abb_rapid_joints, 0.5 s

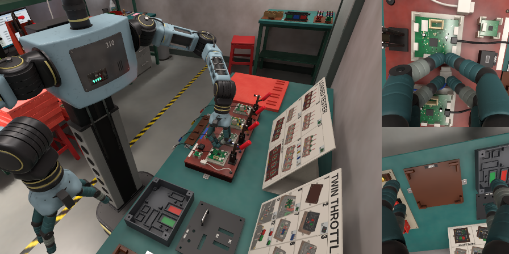R joints 80 79 -72 113 -89 97 123, 418 -359 258, 0 0 -100, 0 100 0, 112, tips 19 -66 131, 19 66 131, -19 66 131, -19 -66 131. L joints 57 55 -78 102 78 -63 58, 464 178 74, 8 -30 -95, -97 -24 -1, 0, tips 19 5 130, 19 -8 130, -19 -8 131, -19 9 131. Torso joints 756. Base. Camera 787 -400 707, -48 60 -64, 81 59 -5
T_ROB_R: MoveAbsJ [79.7,79.3,-72.5,112.8,-88.9,97.5,123.2], vmax, fine, tool0;
T_ROB_R: g_MoveTo 111.7;
T_ROB_R: Set_thumb [18.6,-65.8,131.2];
T_ROB_R: Set_index [18.6,65.7,131.2];
T_ROB_R: Set_middle [-18.6,65.7,131.2];
T_ROB_R: Set_ring [-18.6,-65.7,131.2];
T_ROB_L: MoveAbsJ [56.7,55.1,-77.6,102.4,77.6,-63.3,57.8], vmax, fine, tool0;
T_ROB_L: g_MoveTo 0.0;
T_ROB_L: Set_thumb [18.6,5.4,130.4];
T_ROB_L: Set_index [18.6,-7.7,130.2];
T_ROB_L: Set_middle [-18.6,-7.7,131.0];
T_ROB_L: Set_ring [-18.6,9.2,131.0];
Set_torso [756.4];
Set_base [0.0,0.0,0.0];

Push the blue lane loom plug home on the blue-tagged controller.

T_ROB_L: MoveAbsJ [52.4,58.2,-76.2,105.5,72.3,-55.5,74.4], vmax, fine, tool0;
T_ROB_L: Set_thumb [18.6,3.4,129.1];
T_ROB_L: Set_index [18.6,-4.5,128.8];
T_ROB_L: Set_middle [-18.6,-2.4,128.6];
T_ROB_L: Set_ring [-18.6,4.2,129.0];
